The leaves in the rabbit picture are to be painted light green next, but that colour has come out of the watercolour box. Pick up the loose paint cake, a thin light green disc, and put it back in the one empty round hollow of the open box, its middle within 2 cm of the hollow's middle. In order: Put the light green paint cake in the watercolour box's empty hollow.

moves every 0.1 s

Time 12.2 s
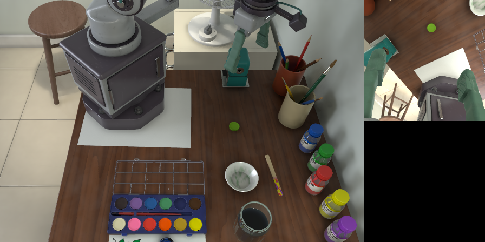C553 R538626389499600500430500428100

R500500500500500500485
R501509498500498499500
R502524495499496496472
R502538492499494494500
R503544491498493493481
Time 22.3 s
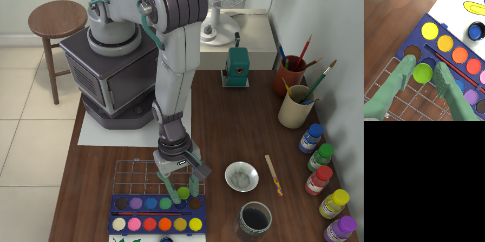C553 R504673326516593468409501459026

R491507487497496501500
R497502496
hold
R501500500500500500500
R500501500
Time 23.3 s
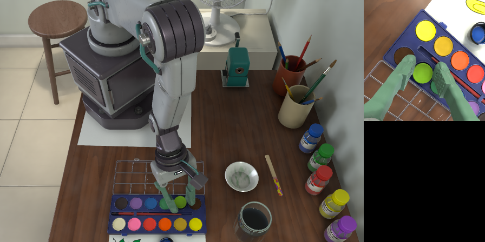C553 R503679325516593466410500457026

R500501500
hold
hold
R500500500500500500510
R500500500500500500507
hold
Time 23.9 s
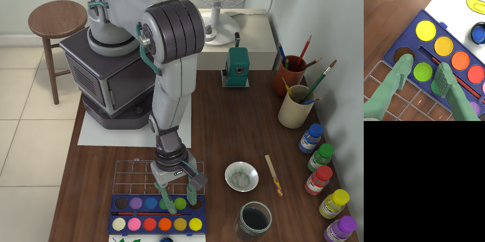C553 R503679325516593466410500457033

hold
R500498500
R500488500501500500500
R500476500
R500467500
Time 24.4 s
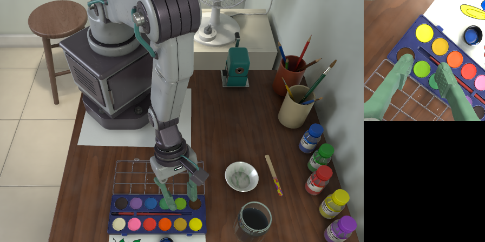C553 R503672325516593467410500457033

R500463500
R500468500
R500476500
R500487500499500500500
hold
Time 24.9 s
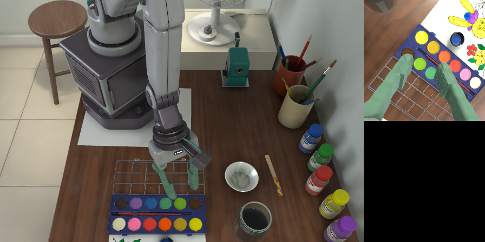C553 R503659325516593466410500457033

hold
hold
hold
hold
hold
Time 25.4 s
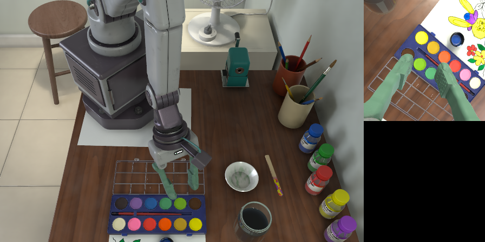C553 R503659325516593466410500457033

hold
hold
hold
hold
hold
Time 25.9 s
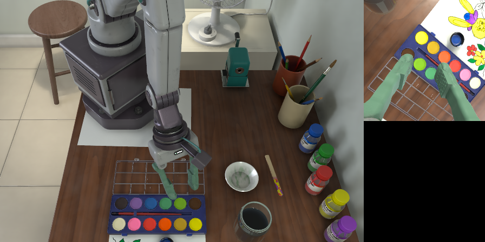C553 R503659325516593466410500457033

done
